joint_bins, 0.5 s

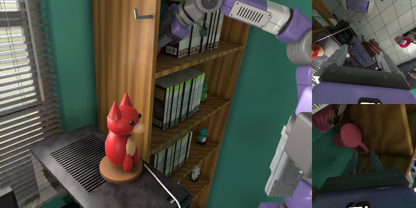R joints 3 4 -4 69 -42 59 -31, 493 -462 1435, 60 -45 -66, -13 75 -64, 36. L joints -33 13 -12 60 -17 114 15, 377 173 1412, 0 0 -100, 0 100 0, 94. Torso joints 301. Camera 537 298 1600, -8 -88 -46, -100 5 7

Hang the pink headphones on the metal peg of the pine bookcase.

139 163 129 76 144 159 43 84 128 128 128 128 128 128 128 255 128
